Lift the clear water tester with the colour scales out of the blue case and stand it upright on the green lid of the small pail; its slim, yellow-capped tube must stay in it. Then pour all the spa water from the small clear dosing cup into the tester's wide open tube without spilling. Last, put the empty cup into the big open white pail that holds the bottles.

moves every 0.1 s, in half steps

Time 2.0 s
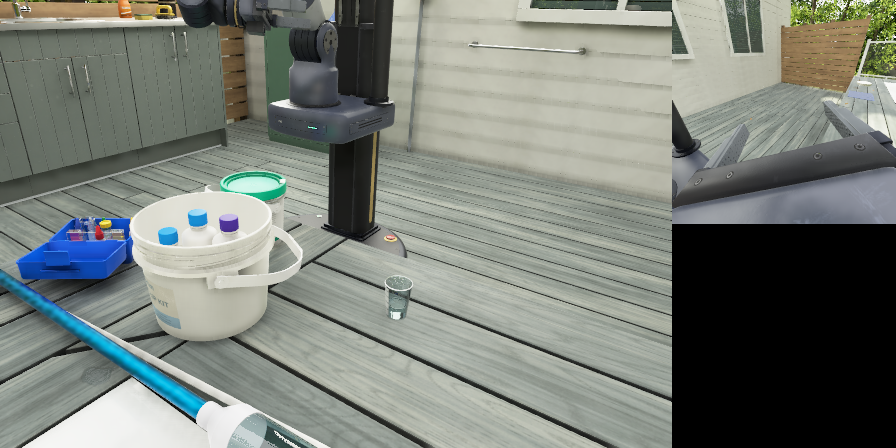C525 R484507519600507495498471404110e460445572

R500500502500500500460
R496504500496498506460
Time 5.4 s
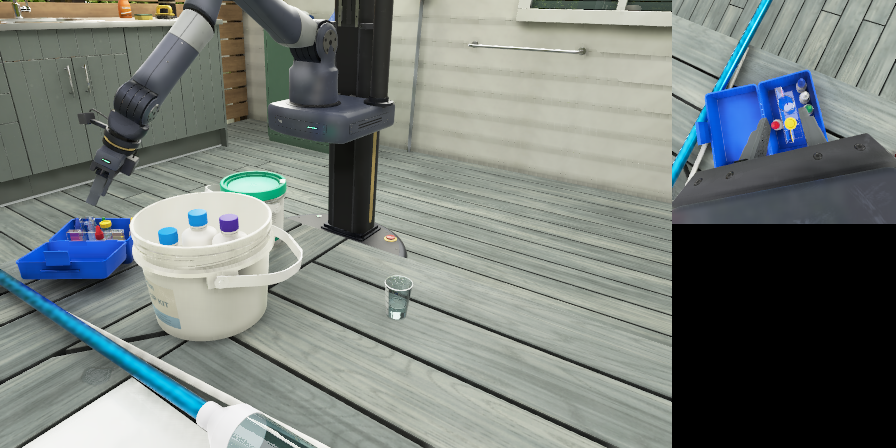C525 R370598487449586497493500600043e436489538

hold
hold
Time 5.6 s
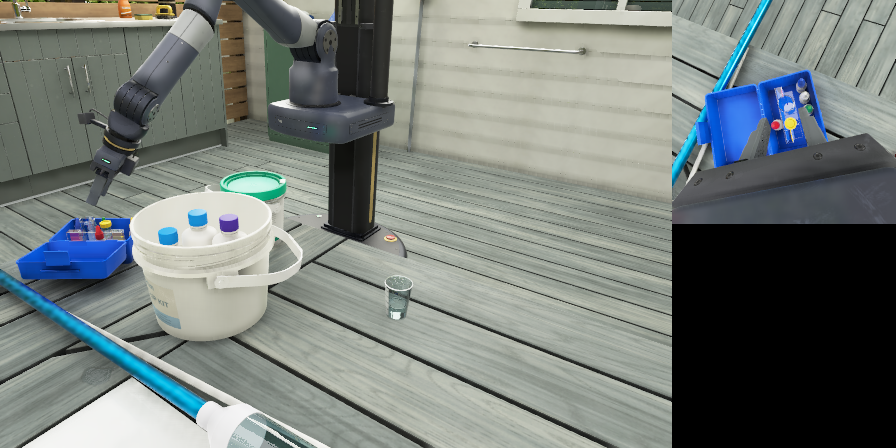C525 R370598487449586497493500600043e436489538

hold
R502496504
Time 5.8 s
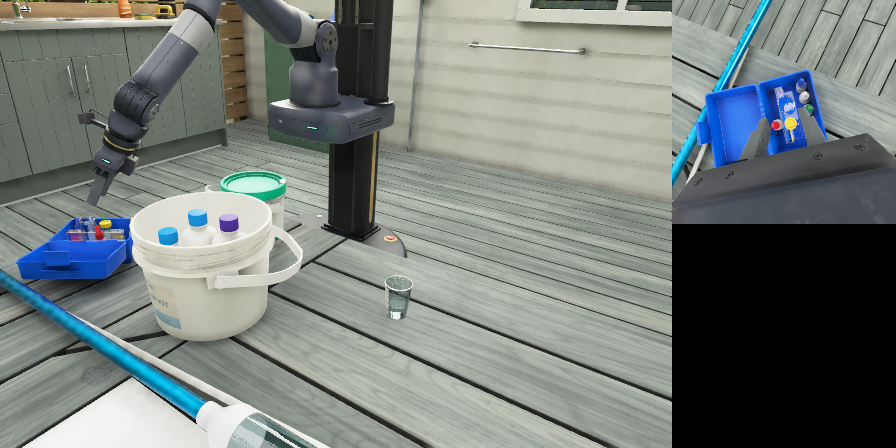C525 R370598487449586497493500600043e436489538

hold
hold
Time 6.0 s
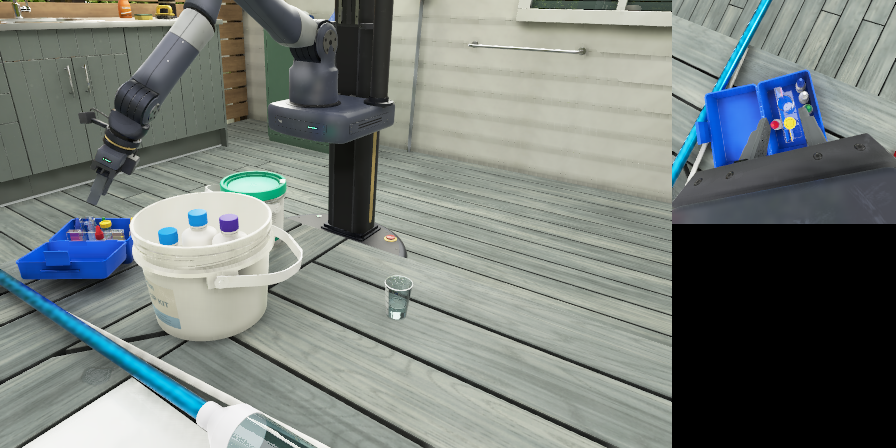C525 R370598487449586497493500600043e436489538

R498502500
R492514500500502500500
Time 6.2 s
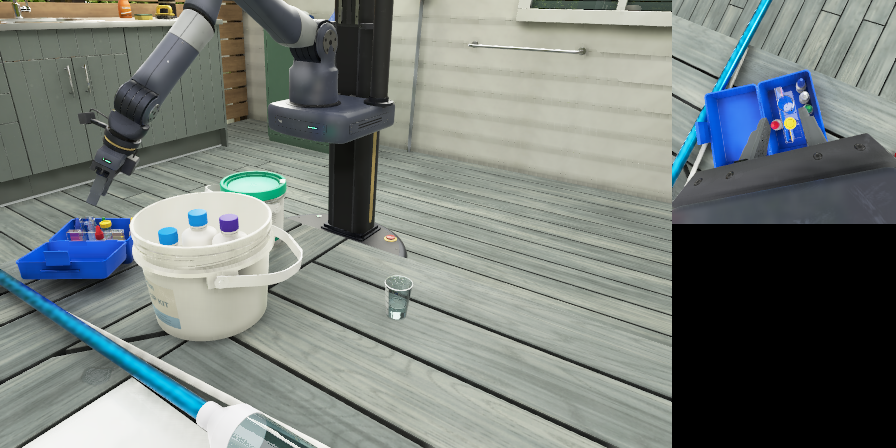C525 R370598487449586497493500600043e436489538

R484530503500504500500
R478544503498504500500
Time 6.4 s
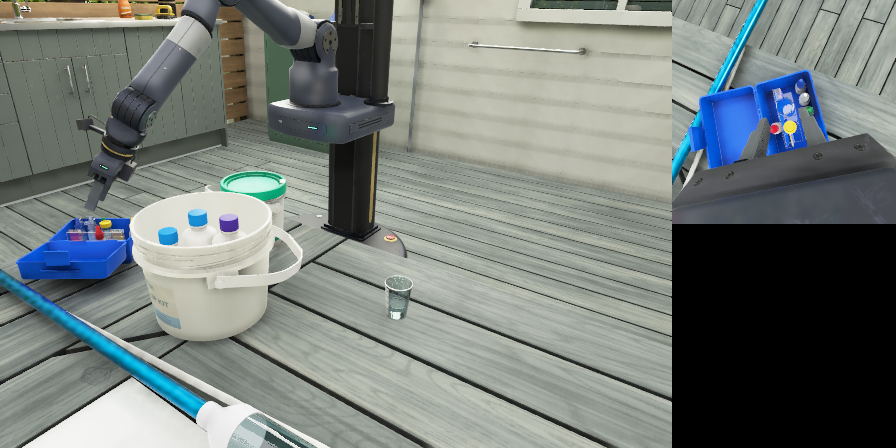C525 R368603487449586497495500600043e434492537

R474550501498504500500
R478546501
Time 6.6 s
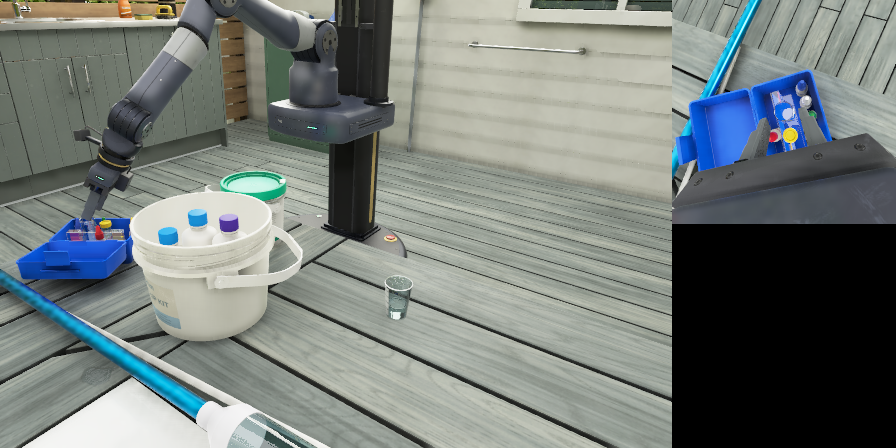C525 R365609487450586498496500600043e432498536

R480536501500502500500
R482528501
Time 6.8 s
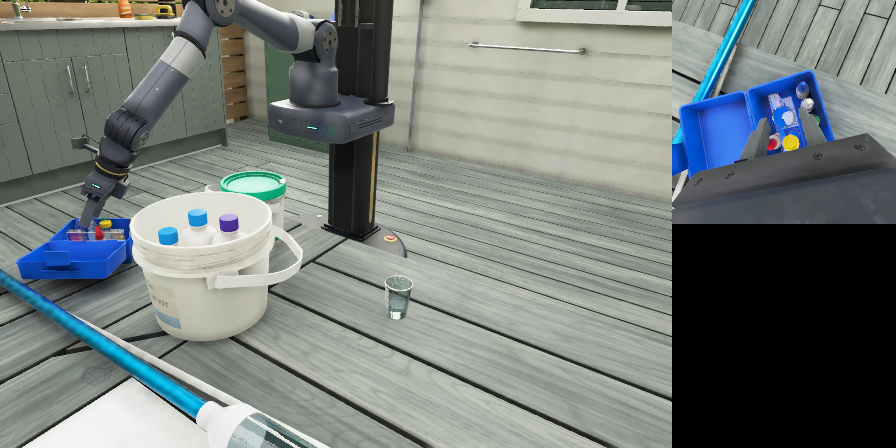C525 R363612487450586498497500600043e431502536

R486522501
R494514502
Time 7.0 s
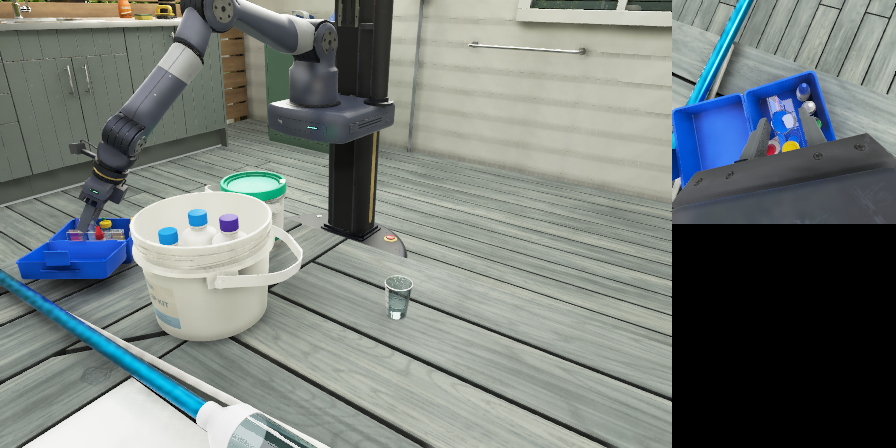C525 R362615487450586498497500600043e429505536

hold
hold
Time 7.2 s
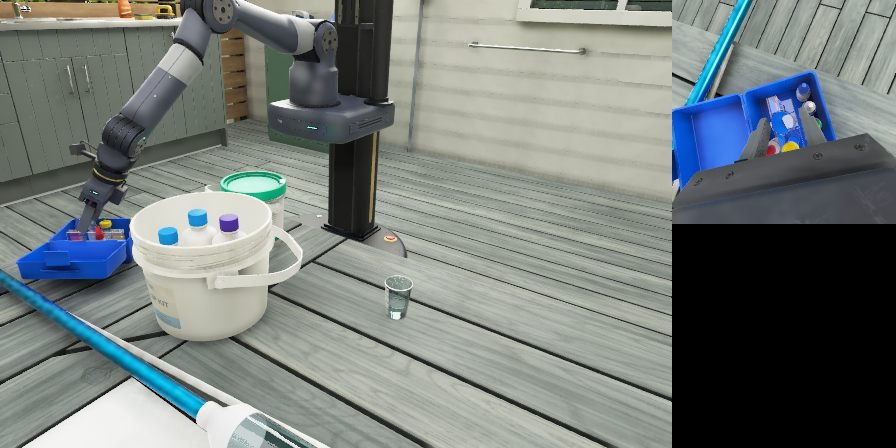C525 R362615487450586498497500600043e429506536

hold
R500498500
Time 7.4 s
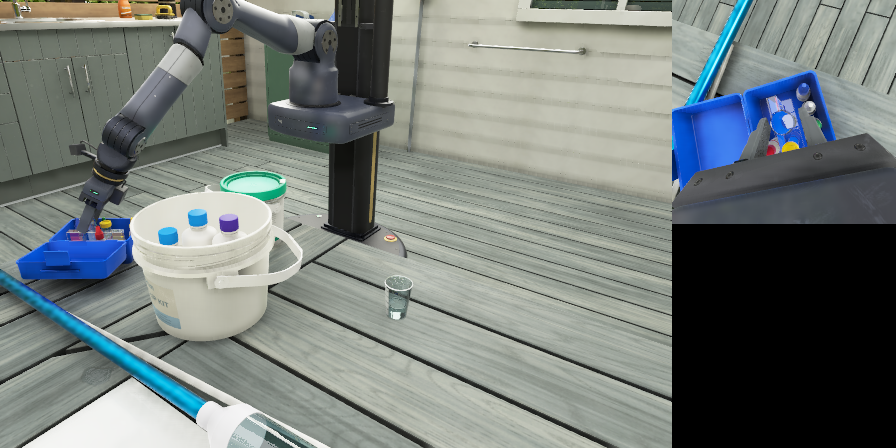C525 R362615487449586498497500600043e429506536

hold
hold
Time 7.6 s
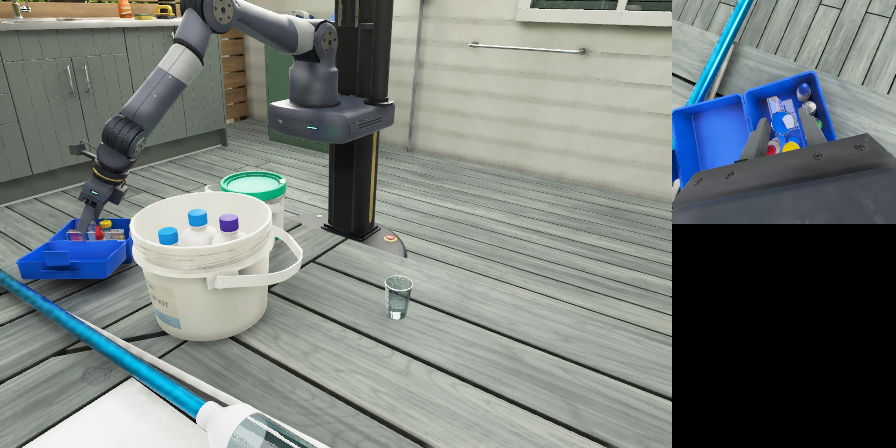C525 R362615487449586498497500600043e429506536

hold
R500498502500500500492
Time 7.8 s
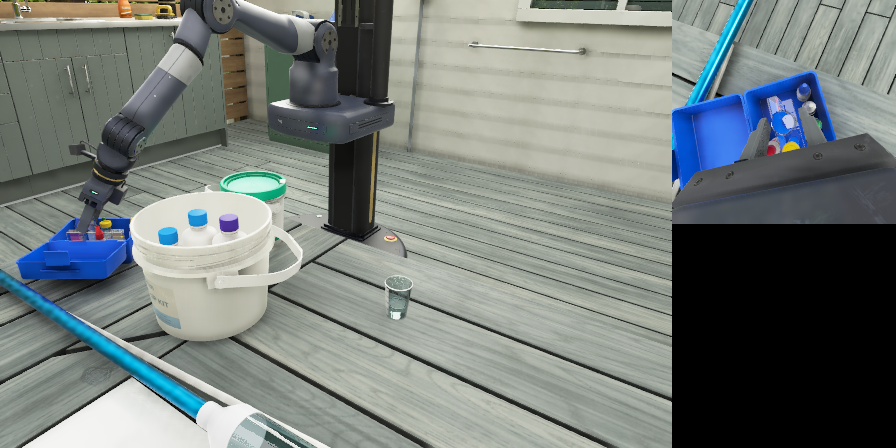C525 R362615487449586498497500600043e429506536

hold
hold
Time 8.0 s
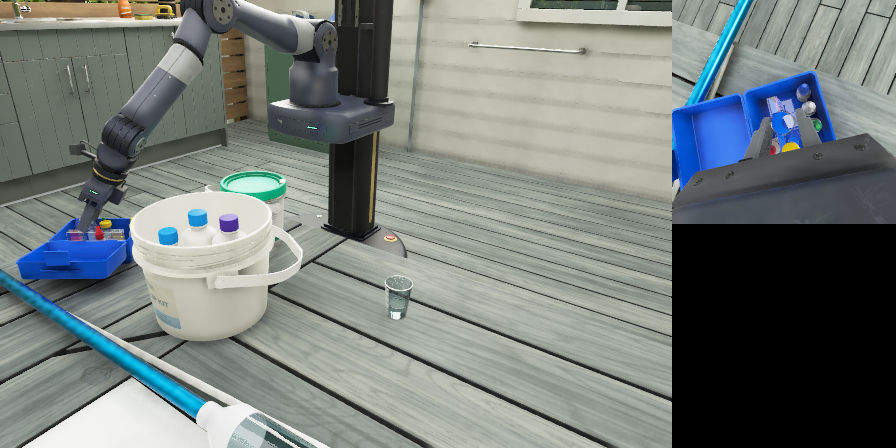C525 R361615487450586498497500600035e429506536

R500498500500500500492
hold
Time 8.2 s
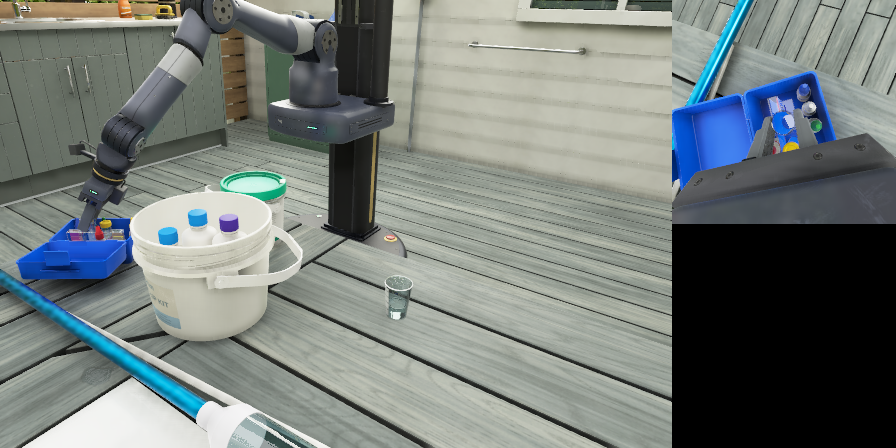C525 R361615487450586498497500600029e429506536

R502498502500500500492
hold
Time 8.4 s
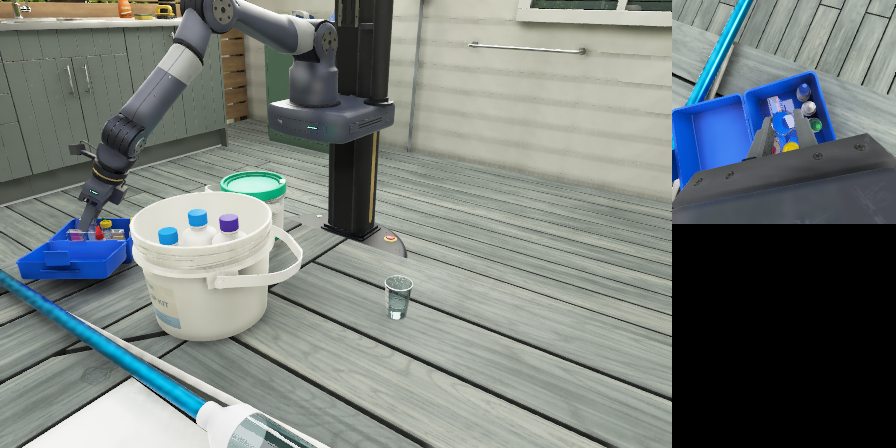C525 R362615487450586498497500600029e429506536

hold
hold
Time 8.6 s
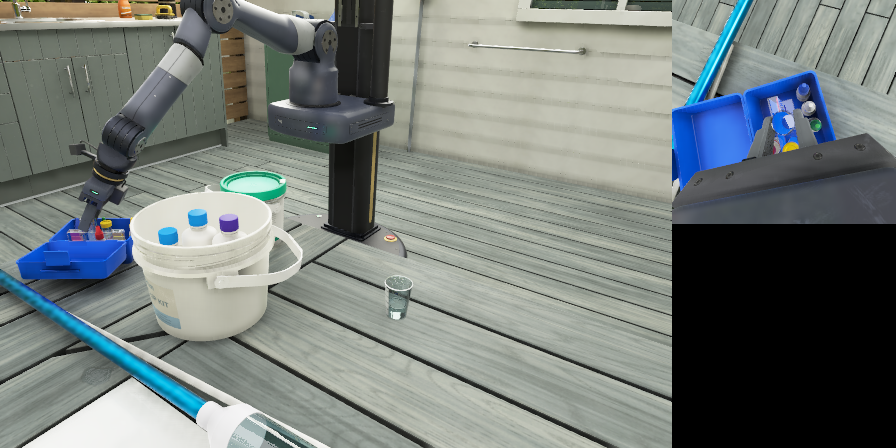C525 R362615487450586498497500600029e429506536

hold
R500480500
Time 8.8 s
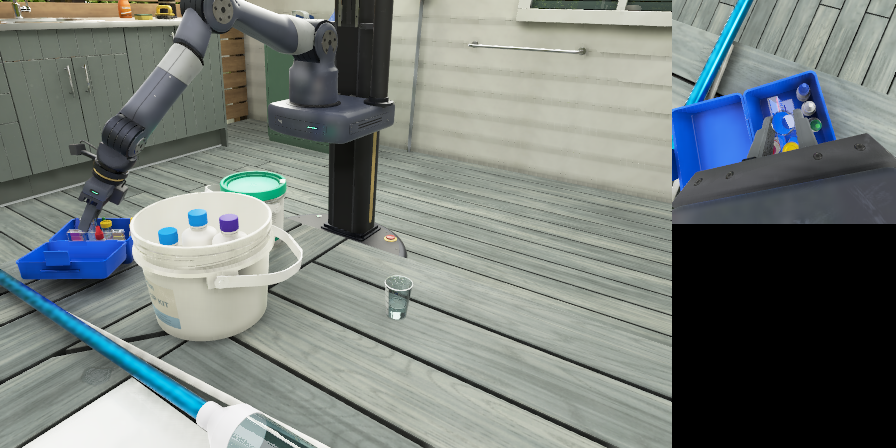C525 R362615487450586499497500600029e429506536

R500456500
R500430502
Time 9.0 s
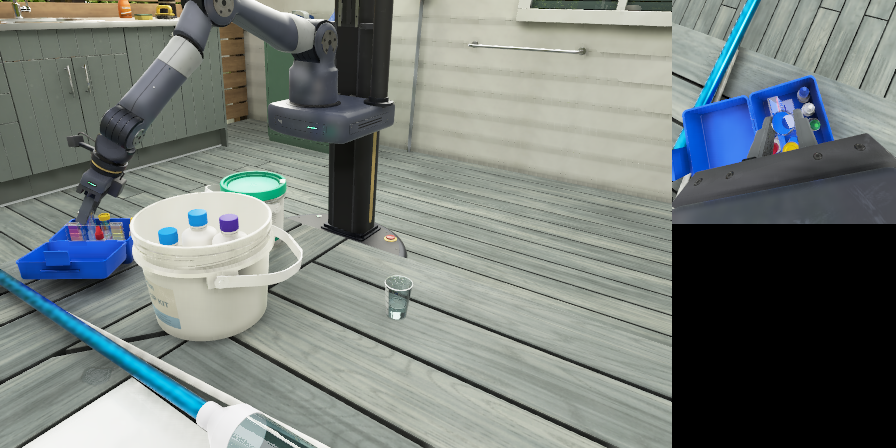C525 R362609487450586498497500600029e430502536

R502412504
R515398511500496500500
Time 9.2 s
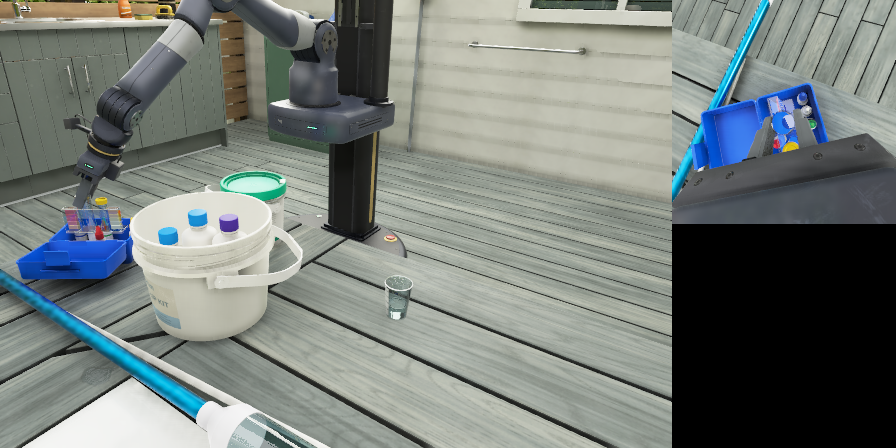C525 R362598487449586498496500600029e431495538

R535400522500492500500
R556414531500490502500
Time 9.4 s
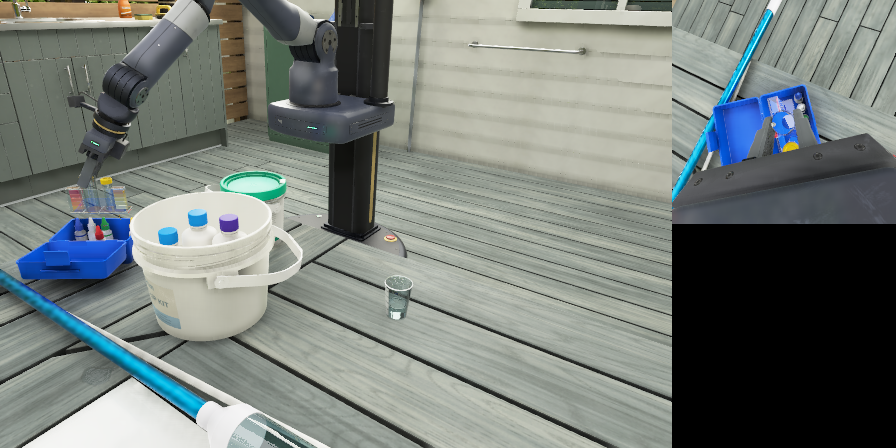C525 R367588490449586496493500600029e434484541

R572430538500488502500
R584444542500484502500
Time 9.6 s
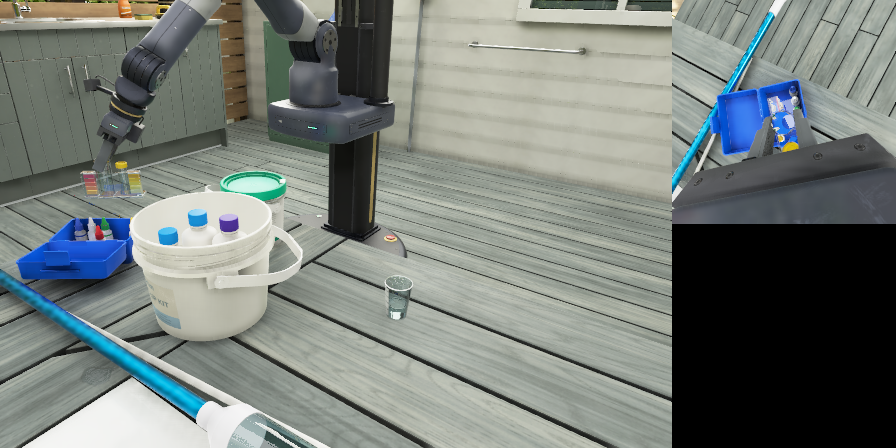C525 R375581495449585493488500599029e440474545

R594450543500482502500
R600458539500484502500
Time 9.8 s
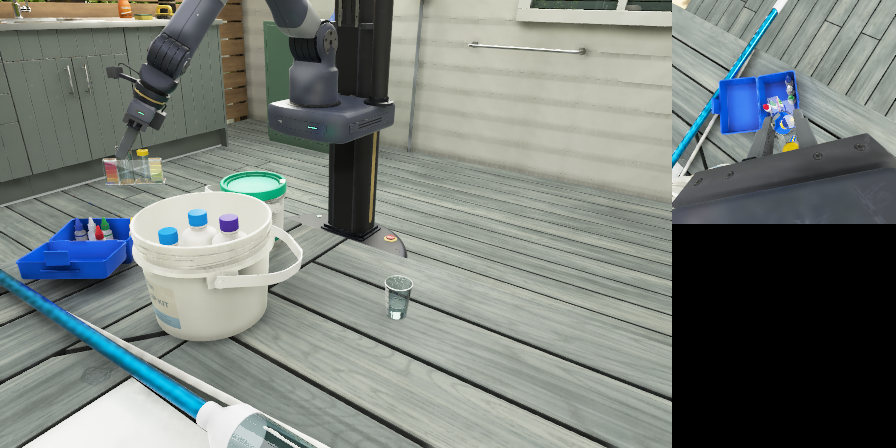C525 R386576499448585490481500598029e446465550

R606466536500484500500
R612472534500482502500
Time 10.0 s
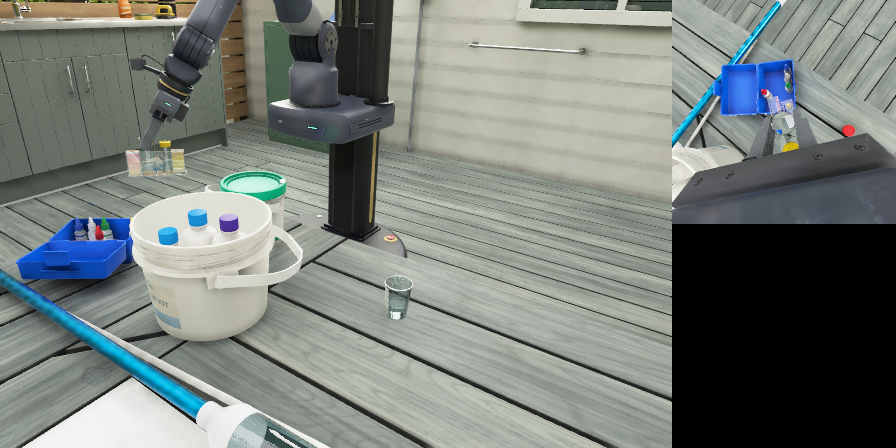C525 R398572503448584486475500597029e453458554

R614476530500482502500
R615482524500482502500
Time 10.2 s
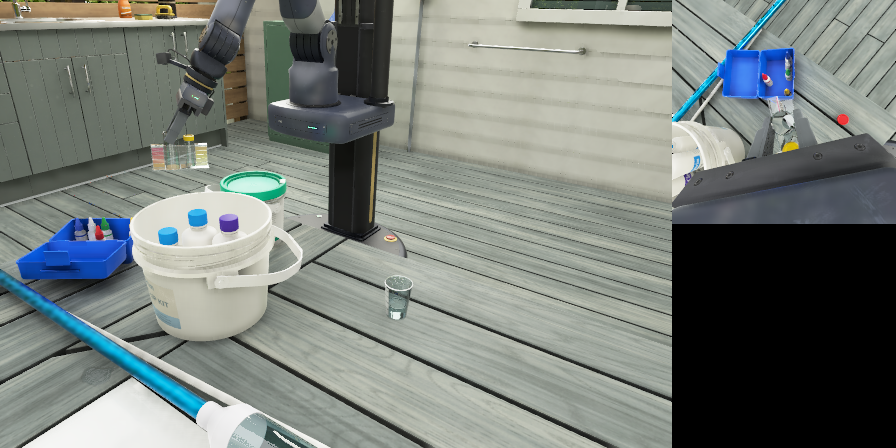C525 R410570506448584483468500595029e460452558

R619488520500480502500
R619496514498480502500
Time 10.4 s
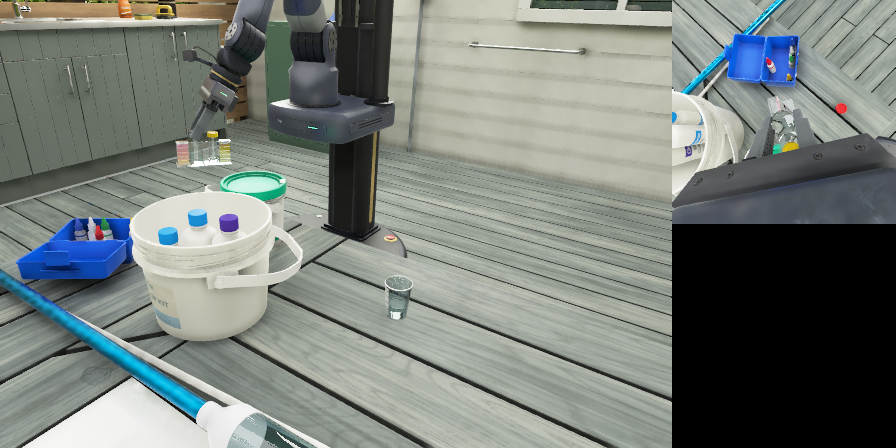C525 R423569507449583478461500592029e466449561

R617502510498482500500
R606512504500484500500
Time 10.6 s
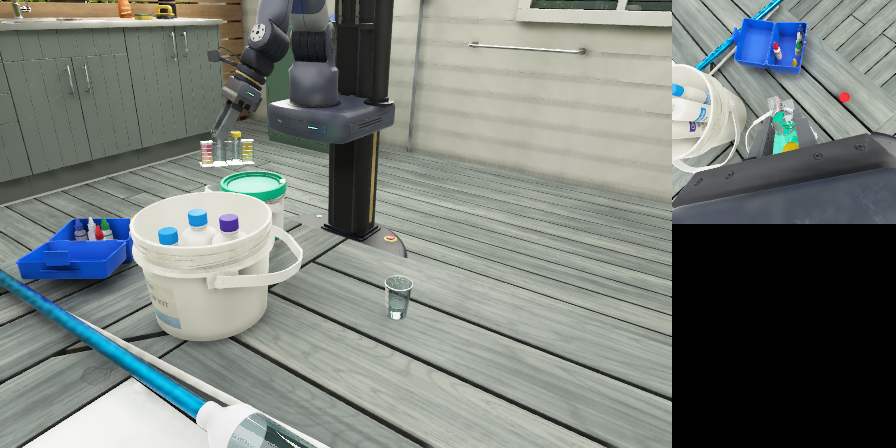C525 R436569508450583474455500589029e473447562

R590520499500484500500
R562526497500488500500
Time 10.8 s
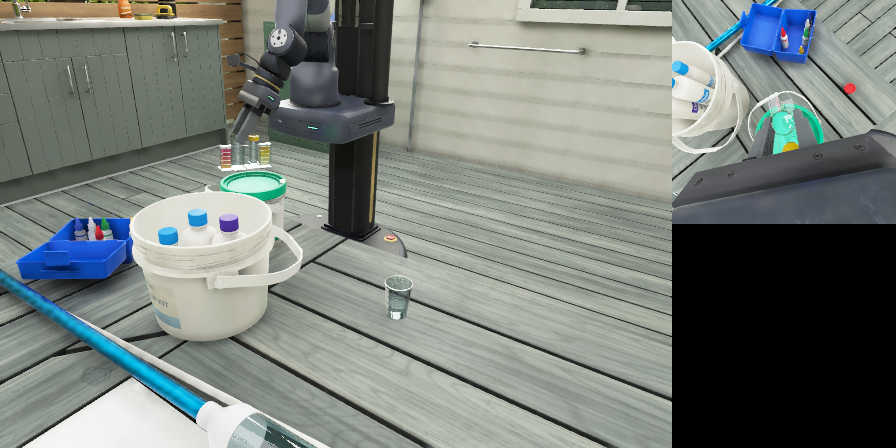C525 R445572508451582472450500587029e477447561

R534526498500494500500
R514516499
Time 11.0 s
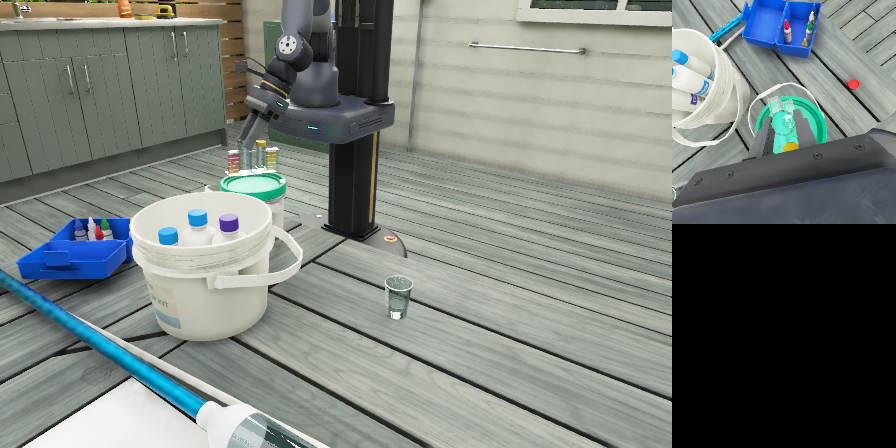C525 R448575508451582471449500586029e479449558

hold
hold
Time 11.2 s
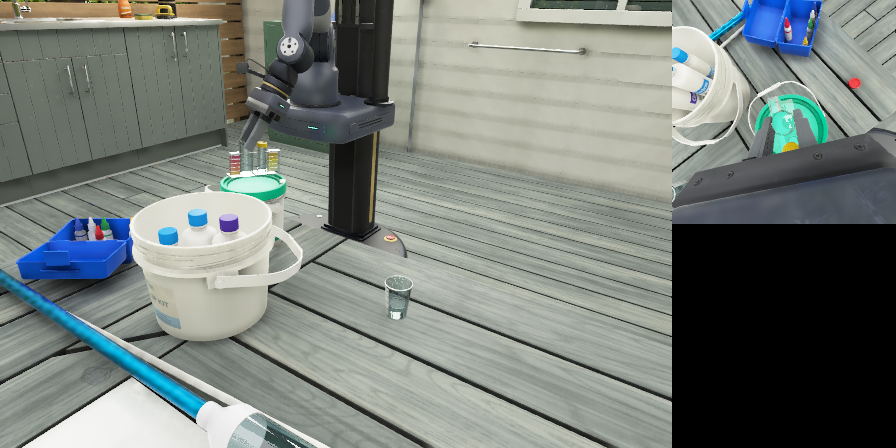C525 R448575508451582471449500586029e480449557

hold
hold
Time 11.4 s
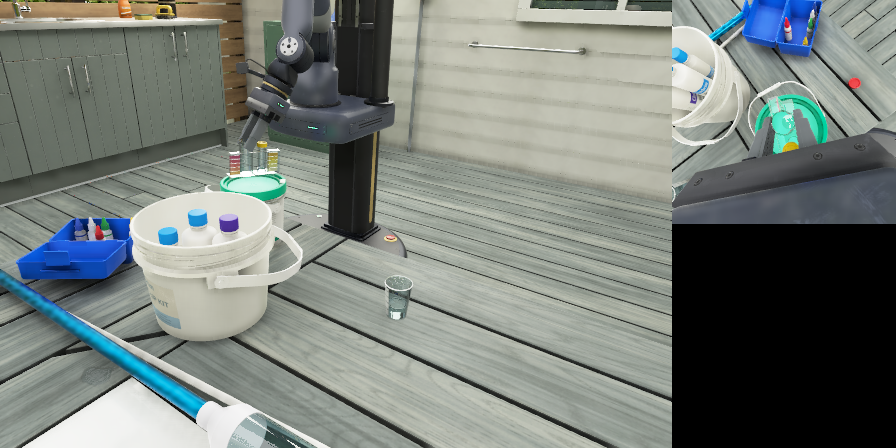C525 R448575508451582471449500586029e480449557

hold
hold
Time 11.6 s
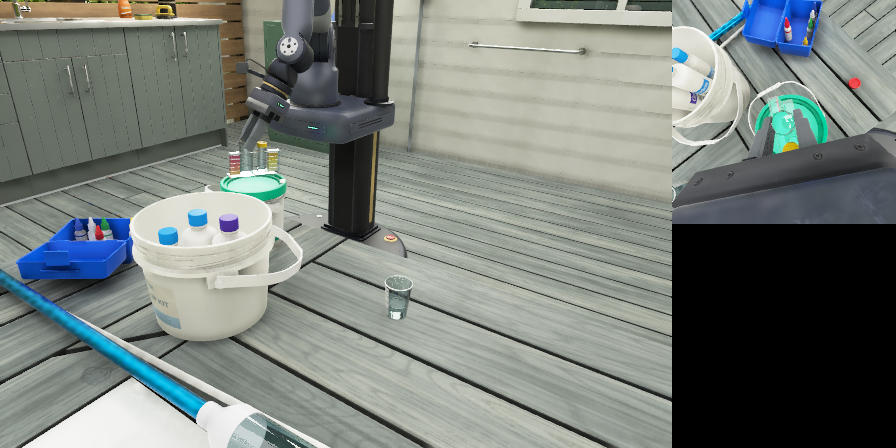C525 R448575507451582471449500586029e480449557

R498500500
hold
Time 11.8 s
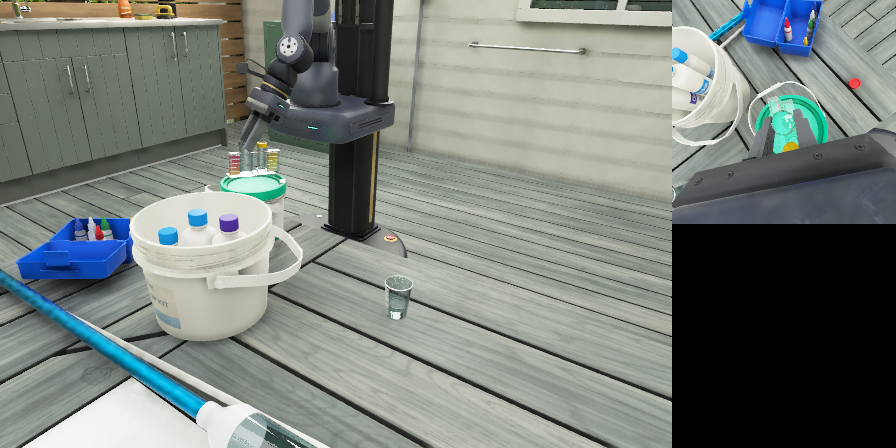C525 R448575507451582471449500586029e479449557

hold
R498498502
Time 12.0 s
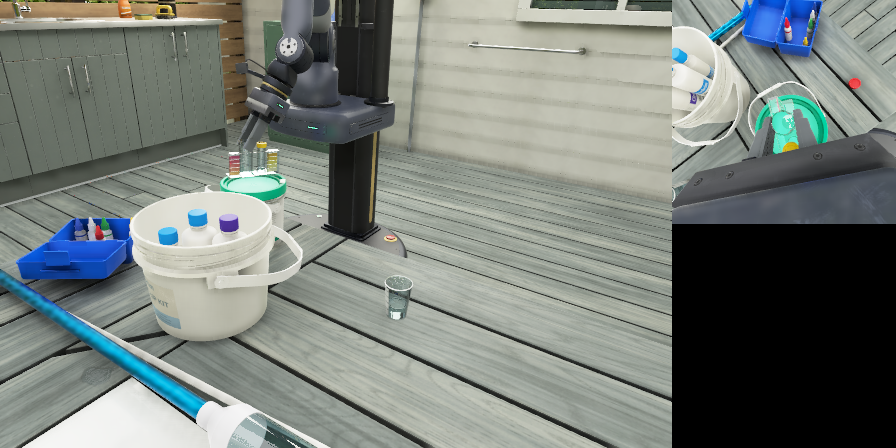C525 R448575507451582471449500586029e479449557

hold
hold
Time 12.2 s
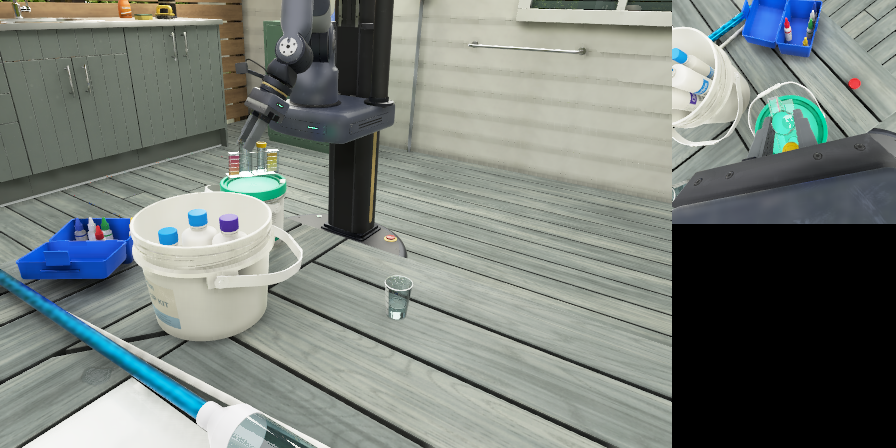C525 R447575507451582471449500586029e479449557

R498502498
R496504494
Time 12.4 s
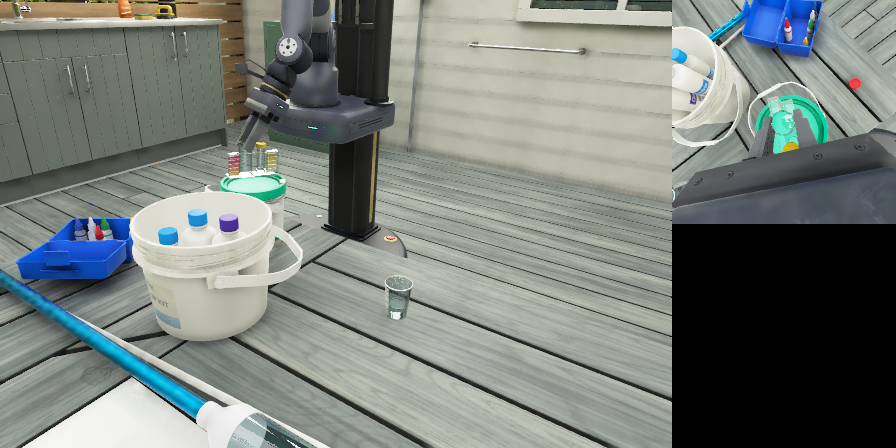C525 R447575507451582471449500586029e479449557

R494506492
R496506494500498498500
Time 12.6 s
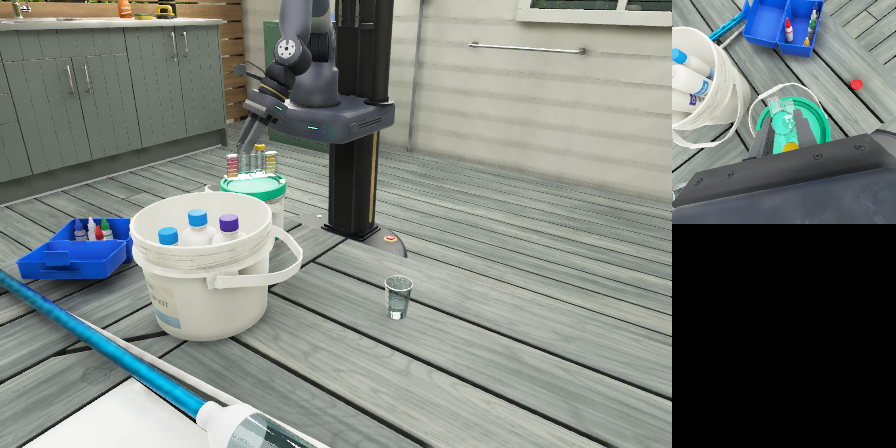C525 R447576506452582471448500586029e479450556

R496508496
R496508498
